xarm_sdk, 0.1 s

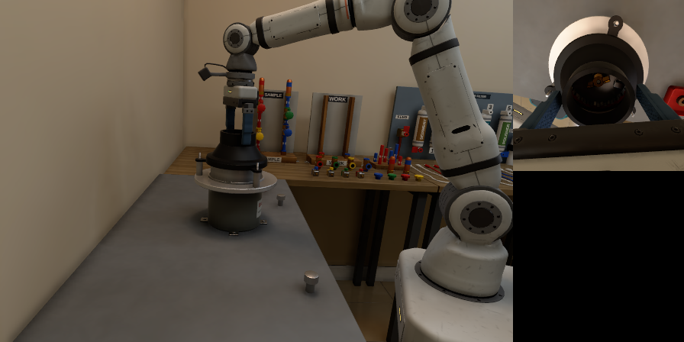R 589 -13 1050, 0 0 -100, 69 -72 0, 103. Camera 268 748 1175, 32 -91 -25, -94 -34 6
arm.set_servo_cartesian([589.2, -13.4, 1050.4, -179.7, 0.1, 43.9])
arm.set_gripper_position(797)

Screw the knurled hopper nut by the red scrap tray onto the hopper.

arm.set_servo_cartesian([588.7, -14.2, 1065.3, -179.9, 0.0, 44.0])
arm.set_gripper_position(819)
